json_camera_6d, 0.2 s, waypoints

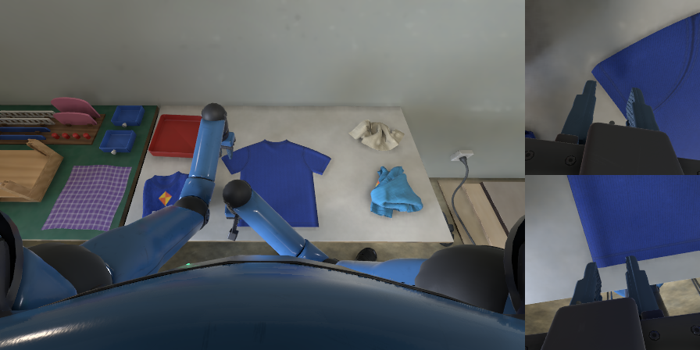R -65 153 758, 0 47 88, 100 1 -1, 30. L -153 -86 885, 0 47 88, 98 16 -9, 36. Base. Camera 795, 0 -47 -88
{"right": {"position": [-0.065, 0.153, 0.758], "rotation": [0.013, -0.884, 0.468, 1.000, 0.011, -0.008], "gripper": 0.030}, "left": {"position": [-0.153, -0.086, 0.885], "rotation": [0.184, -0.868, 0.460, 0.983, 0.161, -0.089], "gripper": 0.036}, "base": [0.000, 0.000, 0.000]}

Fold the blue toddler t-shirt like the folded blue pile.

{"right": {"position": [-0.065, 0.156, 0.763], "rotation": [0.013, -0.885, 0.466, 1.000, 0.012, -0.006], "gripper": 0.030}, "left": {"position": [-0.153, -0.084, 0.889], "rotation": [0.184, -0.868, 0.461, 0.983, 0.161, -0.089], "gripper": 0.036}, "base": [0.000, 0.000, 0.000]}
